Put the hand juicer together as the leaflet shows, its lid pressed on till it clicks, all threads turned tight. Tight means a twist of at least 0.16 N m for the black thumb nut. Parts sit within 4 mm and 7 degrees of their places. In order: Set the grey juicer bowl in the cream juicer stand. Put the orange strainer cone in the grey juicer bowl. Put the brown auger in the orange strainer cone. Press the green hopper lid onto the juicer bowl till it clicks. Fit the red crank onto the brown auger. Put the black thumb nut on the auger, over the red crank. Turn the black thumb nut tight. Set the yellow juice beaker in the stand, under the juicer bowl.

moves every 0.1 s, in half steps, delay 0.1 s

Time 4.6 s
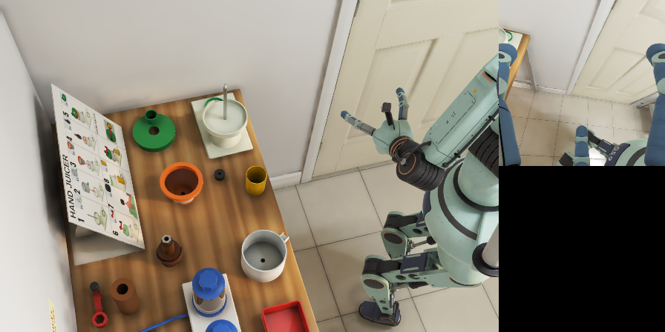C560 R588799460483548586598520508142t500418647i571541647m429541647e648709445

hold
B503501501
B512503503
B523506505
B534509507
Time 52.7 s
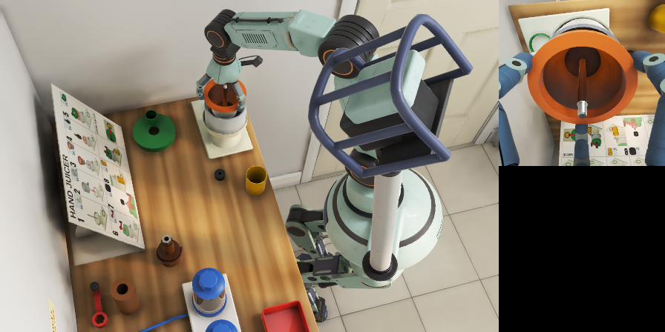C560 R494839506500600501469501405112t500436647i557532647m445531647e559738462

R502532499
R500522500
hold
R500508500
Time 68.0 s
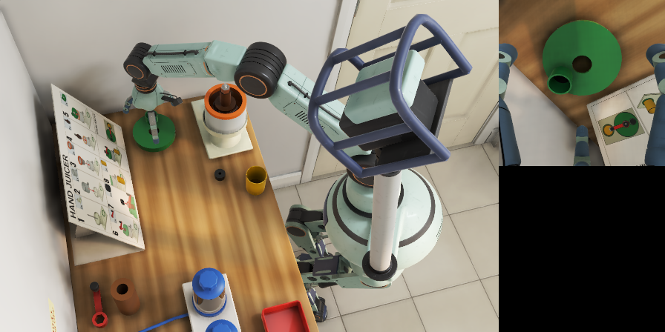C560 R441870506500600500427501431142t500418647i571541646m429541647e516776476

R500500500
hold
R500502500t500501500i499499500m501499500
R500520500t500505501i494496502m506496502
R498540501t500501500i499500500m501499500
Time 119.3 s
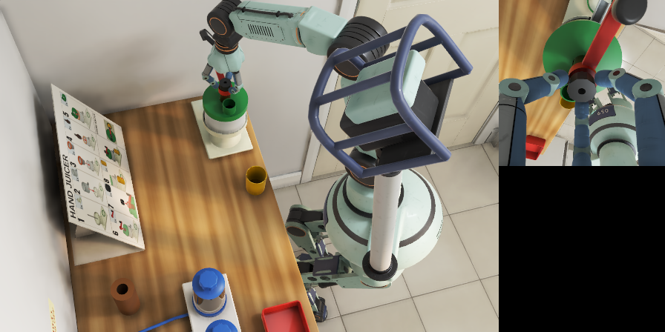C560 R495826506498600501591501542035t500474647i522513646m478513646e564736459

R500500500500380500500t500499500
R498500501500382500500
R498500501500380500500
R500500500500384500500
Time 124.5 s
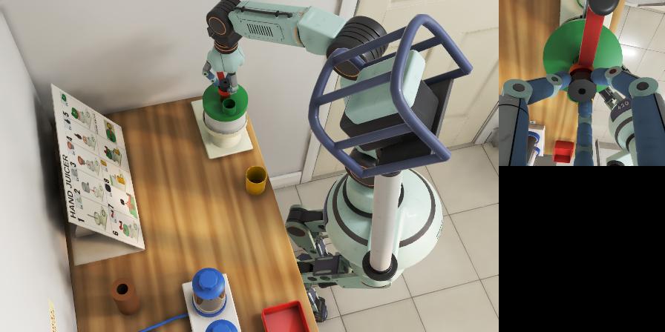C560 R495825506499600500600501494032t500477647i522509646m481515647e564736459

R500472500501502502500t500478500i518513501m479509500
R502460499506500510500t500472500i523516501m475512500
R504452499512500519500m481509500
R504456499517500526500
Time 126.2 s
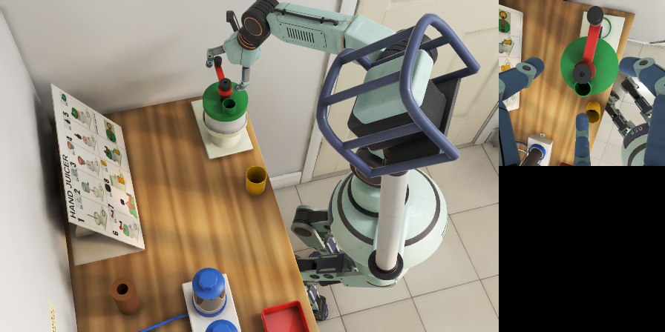C560 R502810506471594517595530497092t500446647i547526647m454527647e593731448

B454479510
B448476511
B443473512
B441472512
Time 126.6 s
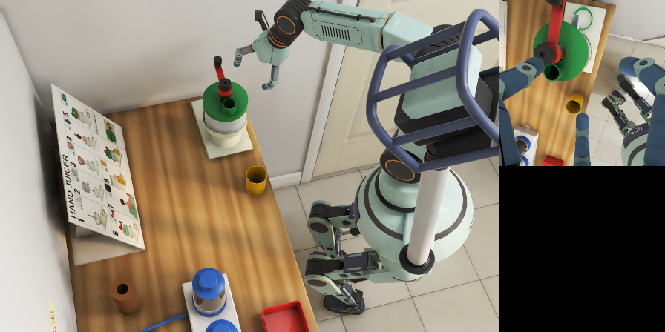C560 R523810508470594517595530500092t500446647i547526647m454527647e617731453

B440472512
B440472513
B440472513
B442472512
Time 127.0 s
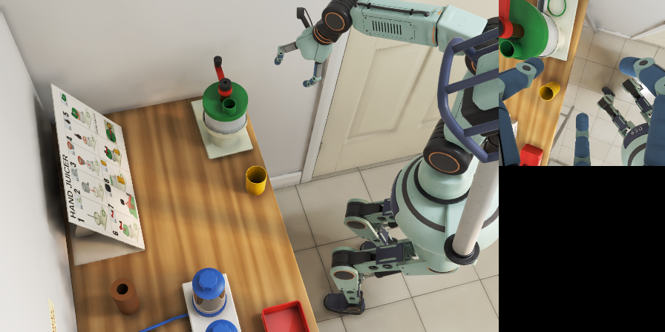C560 R549810511470594515595530504092t500446647i547526647m454527647e645731460

B446474511
B452478510
B459481509
B466484507
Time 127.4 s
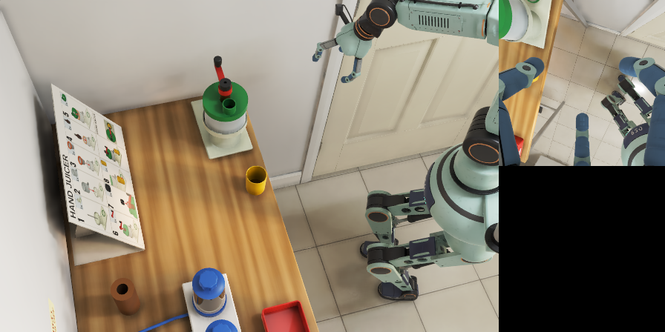C560 R570810514469594514595530506092t500446647i547526647m454527647e664731465

B474488505
B483492504
B492496502
hold
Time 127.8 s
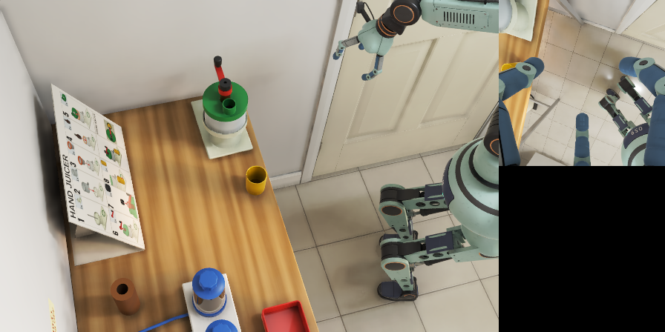C560 R583810516469594514595531508092t500446647i547526647m454527647e677731469

hold
hold
hold
R487510488504488499500
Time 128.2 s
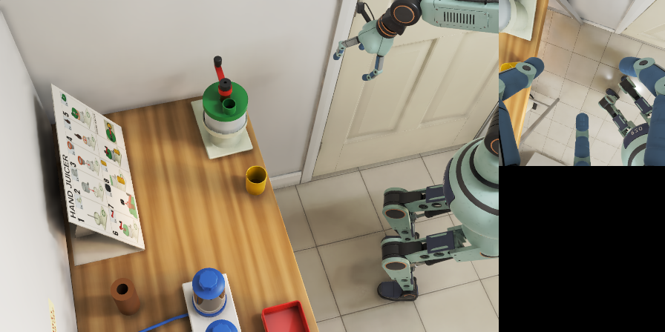C560 R582810516469594514595530508092t500446647i547526647m454527647e677731469

R471520475509472496500
R458528465514454492500
R450534457516440491500
R450536456518430491500
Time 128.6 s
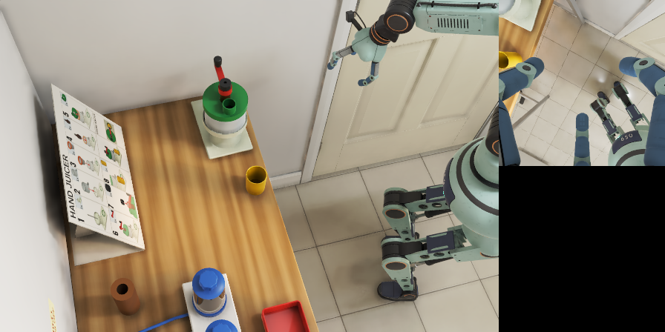C560 R576815510469594513590524535092t500446647i547527647m454527647e671732472

R450534457519426493500
R453532459519424494500
R454532460519422494500
R457530463519422494500
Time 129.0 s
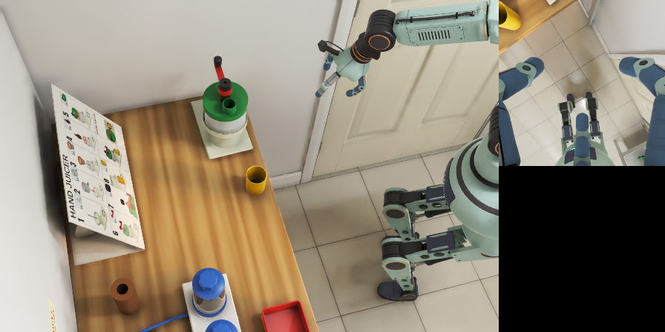C560 R565822501469594510558511580092t500446647i547527647m454527647e663734475

R460528464520422496500
R461526466521424498500
R461526466521422498500
R461526468521424498500
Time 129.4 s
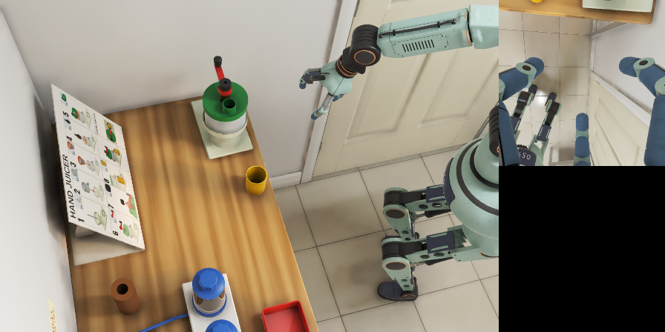C560 R556829493467594506503494600092t500446647i547527647m454527647e654737476

R463526467523424497500
R464526469523424499500
R463526467525422498500
R463526467528424500500
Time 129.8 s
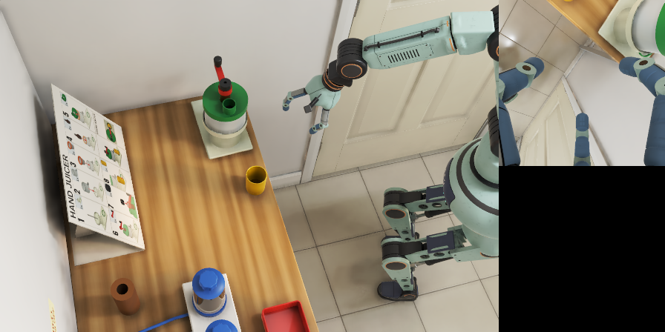C560 R548834486466594504449478583092t500446647i547527647m454527647e646740476

R462528466529424503500
R462528466532424504500
R463528467534426504500
R462528466538428504500
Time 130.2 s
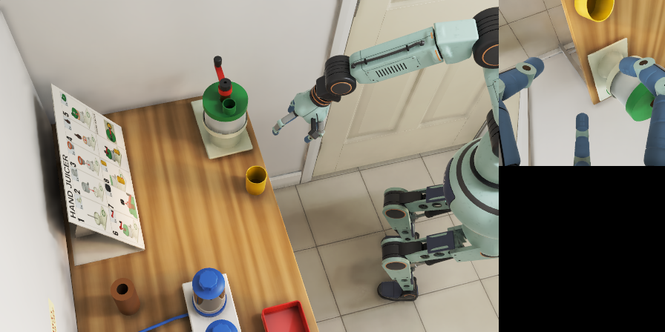C560 R539840478462592505414463535092t500446647i547527647m454527647e639743474

R460530464541428505500
R460534464543430504500
R462538464544432502500
R461542462548434500500
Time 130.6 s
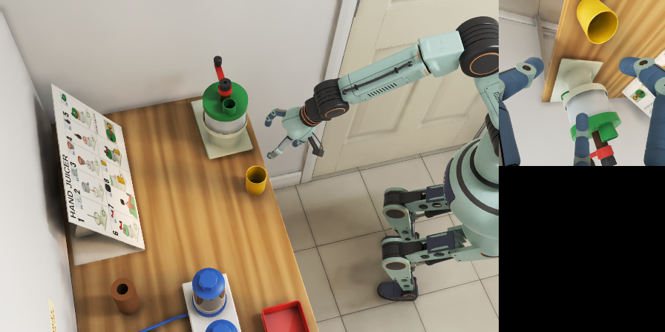C560 R531846472456589511411459481092t500446647i547527647m454527647e634747471

R459548463549436499500
R460556464549440498500
R466562470544448497500
R479560480533462497500
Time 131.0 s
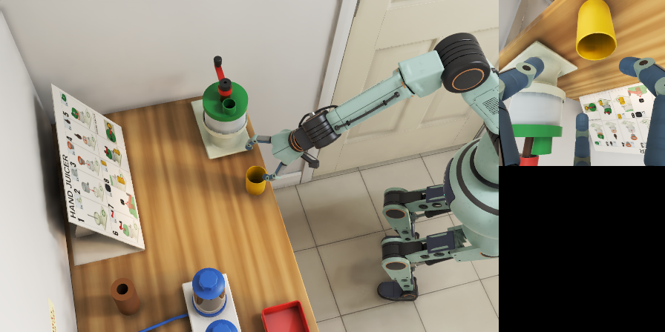C560 R521859463449583521437481425092t500446647i547527647m454527647e621757464

R493548492519478499500
R499526498
R500508500
R500500500500500500500
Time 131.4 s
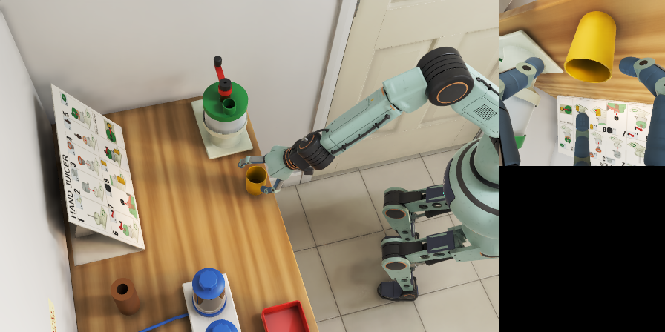C560 R519867461446581524449491415092t500446647i547527647m454527647e618761462

hold
hold
R500516500t500505500i496498500m504497500
R497532499
R497546499t500500499i500500499m500499500
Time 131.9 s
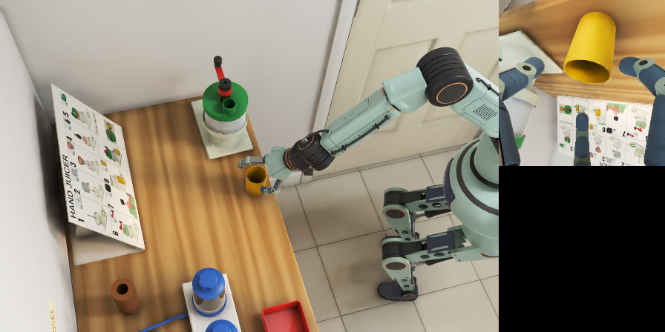C560 R519869461446581524449491415088t500448647i545526647m455526647e616762462

R500550500t500506499i492496499m508495499
R500544500t500501500i499500500m501500500
R500534500t500507500i492496499m508496499
R500522500t500499500i502501500m498501500
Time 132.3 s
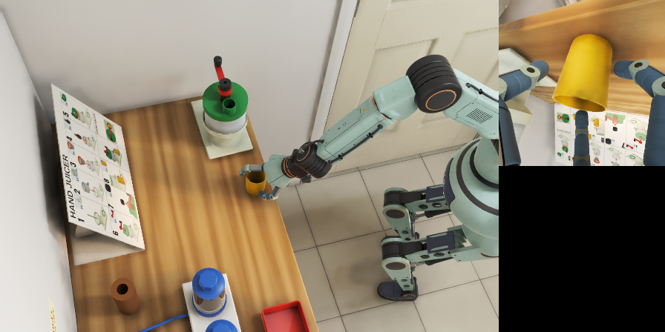C560 R519879461446581524449491415079t500452646i541524646m460523647e612768461

Rt500498500
hold
Rm498501500
Rt500505500i496497500m504498500
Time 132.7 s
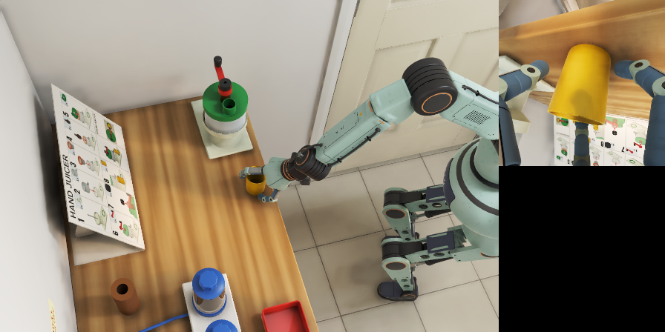C560 R519881461446581524449491415081t500451646i542524646m459524646e611768461

Ri496497500
Rt500505500i496498500
Rt500505500i496498500m504497500
Rt500505500i496498500m504497500
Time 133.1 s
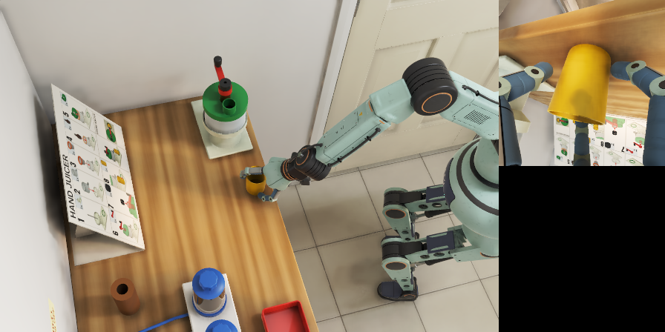C560 R519881461446581524449491415072t500456646i538522646m462522647e611768461

Rt500505500i496498500m504497500
Rt500504500i496498500m504498500
Rt500504500i496498500m505498500
Rt500504500i496498500m505498500
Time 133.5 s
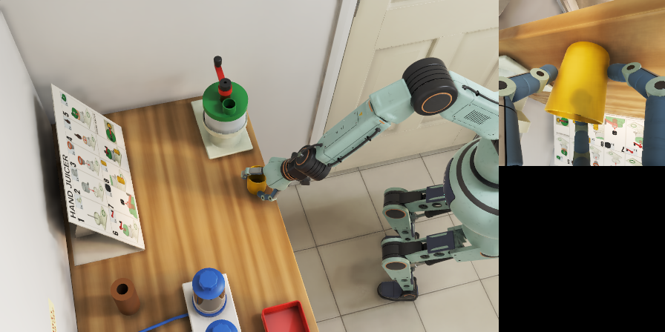C560 R519881461446581524449491415061t500462646i534520647m466519647e611768461

Rt500502499i496498499m504498499
Rt500506498i491495497m508495497
Rt500511497i486491495m513492495
R500496500i487491496m512492496
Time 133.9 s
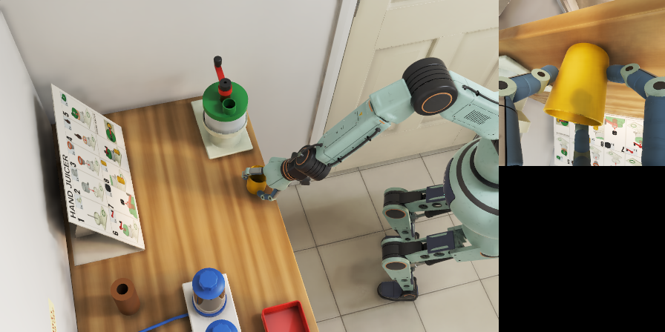C560 R519881461446581524449491415057t500463646i532519646m470518646e611768461

R500480500
R503458503m508494498
R511430517500502500500t500511497i489491497
R520412533
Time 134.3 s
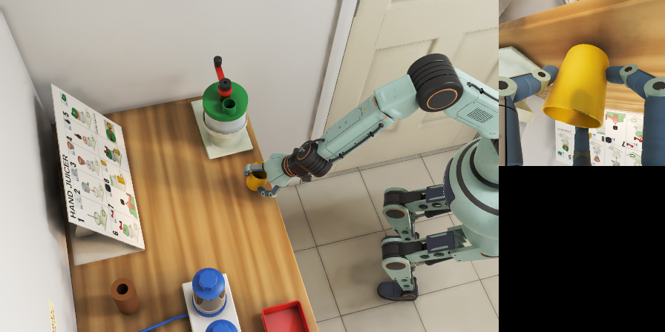C560 R520875461446581524449491415055t500463646i531519646m471517645e614765461

R530404548
R537406560
R544410571500502500500i490490496
R543418575
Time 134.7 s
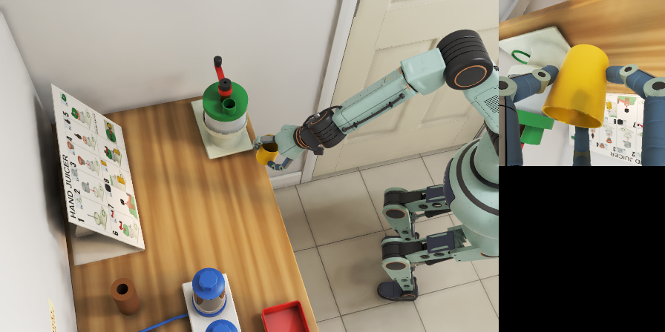C560 R527854473446581524448491415055t500463646i531519646m471517645e627752467

R536420583
R524426592501502497500
R506434599
R486446605500502500500i490489496m507493498
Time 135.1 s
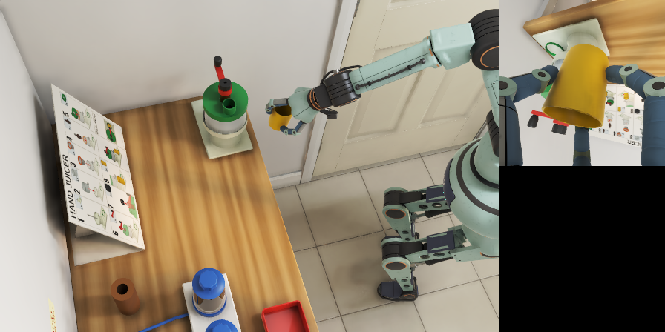C560 R533835495447581525447491416055t500463646i531518646m471517645e642742475

R465462605
R449474605502502499500
R438488603502504499500
R431502597
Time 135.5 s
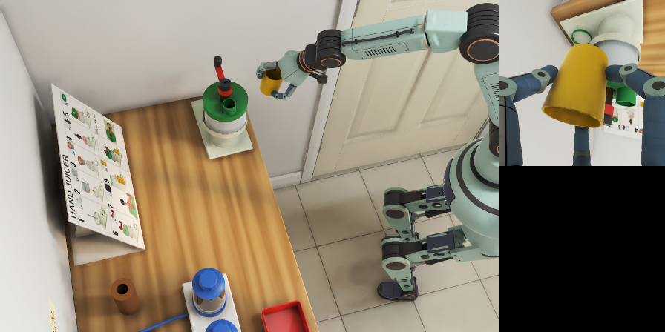C560 R525829515448581526446491417055t500463646i532518646m471516646e638745480

R434518587
R440534580
R452554563
R465570547501502502500
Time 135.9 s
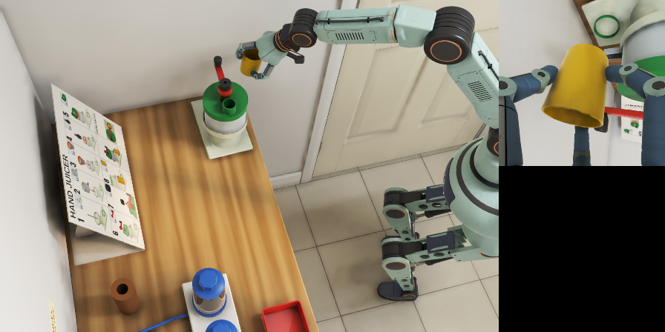C560 R510836535448582526445491417055t500463646i532518646m471516646e621760491

R480578525
R489578511i490489496m506494498
R482572503
R473564502
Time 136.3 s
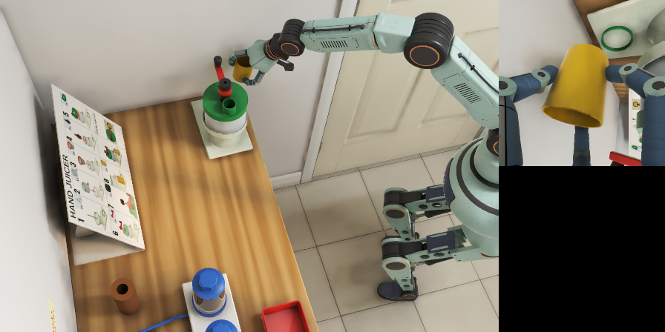C560 R506853539448581526444491417055t500463646i532518646m471516646e614769495

R471552503501498502500
R477542503
R487522501
R496506500i490489496m505494498
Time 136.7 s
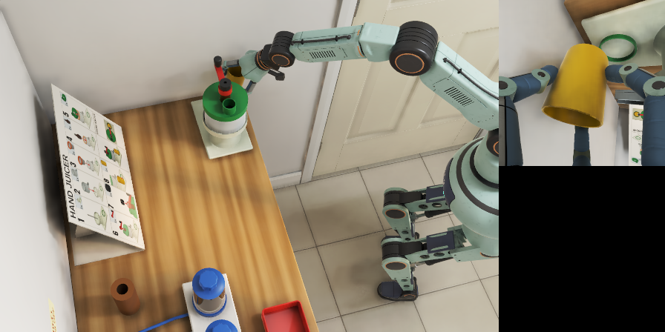C560 R501862539447581526445491417055t500463646i532518646m471516646e609777496

hold
hold
R496512500499496496500
R493524499500494494500
R491530499500492494500i491488496m504494498
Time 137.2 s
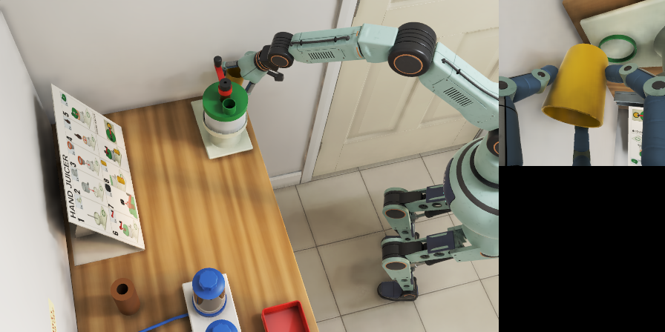C560 R501863539448582525446491416055t500463646i532518646m471516646e608778496

R488532496499492492500
R483530496497494493500
R481530497499494492500
R481526497499494492500
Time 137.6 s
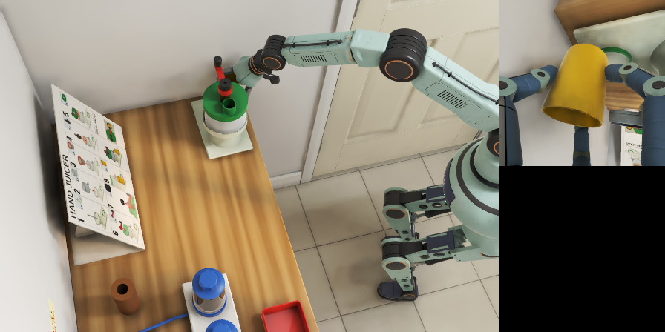C560 R497870538452585521450494413055t500463646i532517646m471516645e604788498

R481522495500496494500
R483518496500496496500m503494499
R488514496500498496500
R495508498499498498500
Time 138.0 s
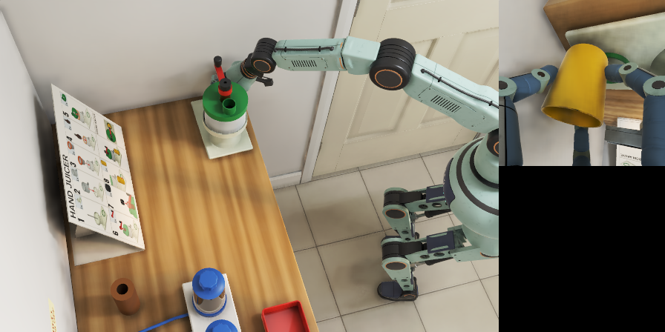C560 R494875538455587520453496412055t500463646i532517646m471516646e600796499

hold
hold
hold
hold
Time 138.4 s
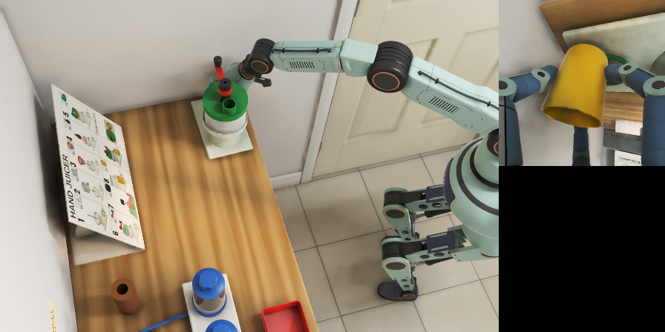C560 R493876537456588519454496411055t500463646i532517646m470515646e600797499

hold
R498498501
hold
R498500501
hold
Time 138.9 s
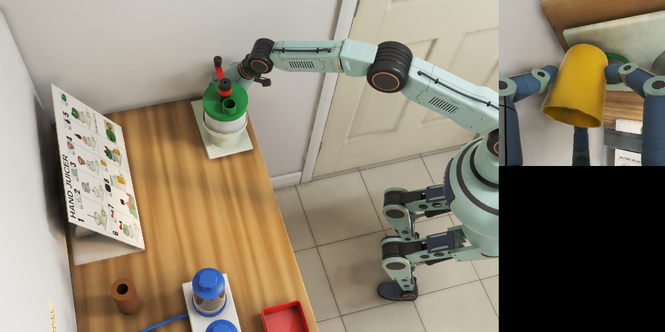C560 R493875537456588519454496411055t500463646i532517646m470515646e600797499

Ri490490497
hold
R499502498499498498500
R496504495497494499500
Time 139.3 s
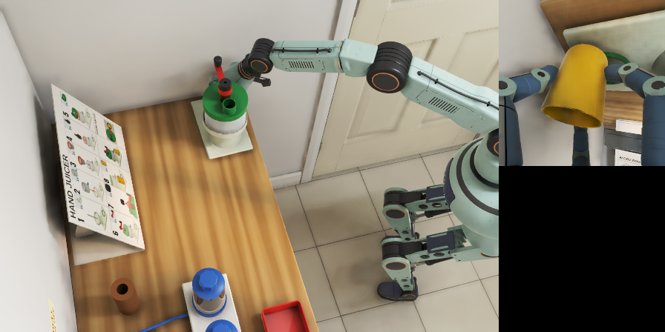C560 R493876537456588519454496411055t500463646i532517646m470515646e600797499

R494504491498488501500
R494502491498486501500
R493500492500486500500
R493500494499484498500
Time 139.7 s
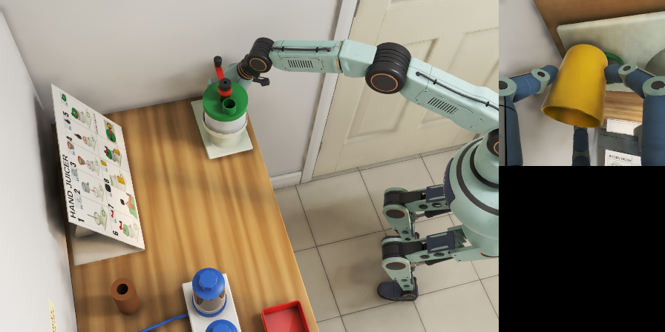C560 R492876535455588514463495407055t500463646i531517646m470515646e600800500

R493500494499484498500
R493500494500484500500
R493500494502484499500
R493500494502484499500
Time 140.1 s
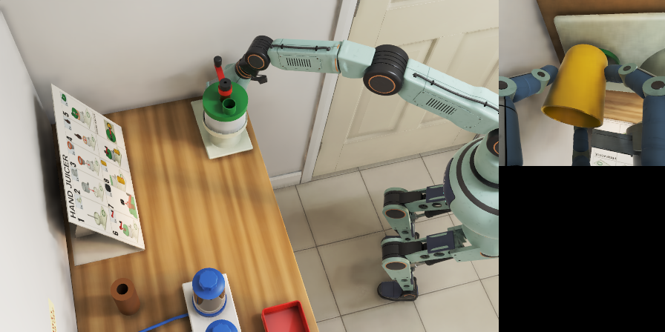C560 R490876534454588509473496404055t500463646i531517646m470515646e599802500

R493500494500484500500
R495500493499486503500
R495500493499486503500
R495498493500484504500
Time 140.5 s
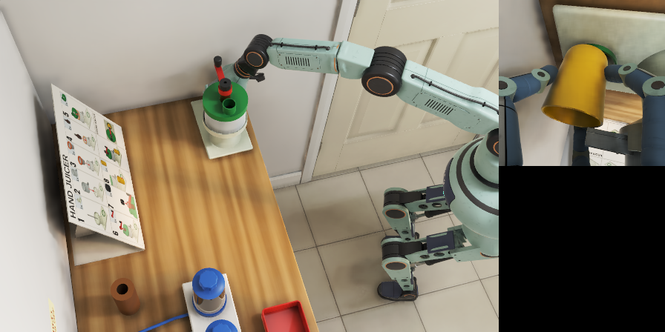C560 R489876532453588504484496401055t500463646i531517646m470515646e599805501

R495500493500486504500
R496498495498486505500
R498500494498486505500
R498504494498492505500
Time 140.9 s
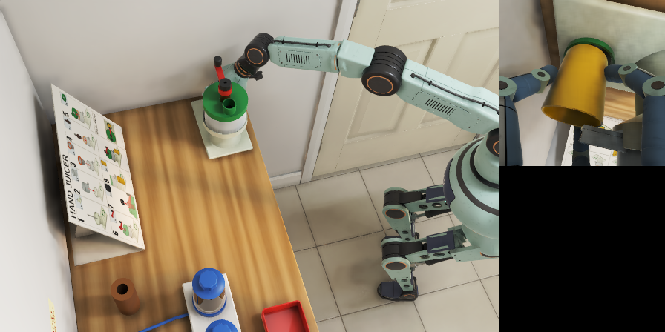C560 R488876531450586497497495400055t500463646i531517646m470515646e599805503

R497506497497498503500
R497508499496504500500
R498510501494508500500
R501510502496508500500
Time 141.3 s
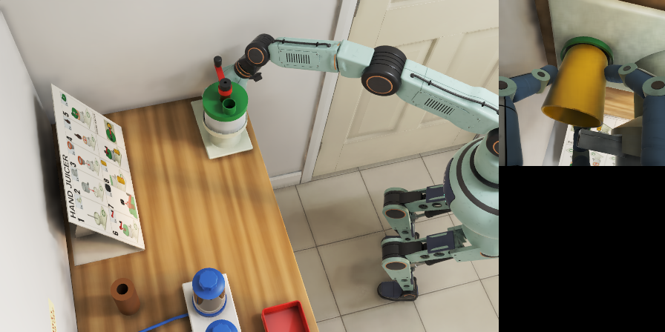C560 R487878530448585495495491400055t500463646i531517646m470515646e599806503

hold
hold
hold
R499504498t500508498i494493498m503497499
R499502498500498500500t500502500i499498500m501499500
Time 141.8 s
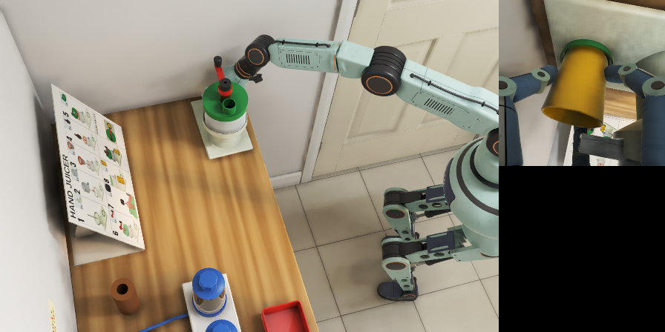C560 R487878530448586496493491401055t500463646i531517646m470515646e599806503

R500502496501496502500t500498500i501501500m499501500
R500502496501496502500t500497500i503502500m497502500
Rt500494500i506504500m493504500
R499498498501498502500t500490500i509506500m489507500
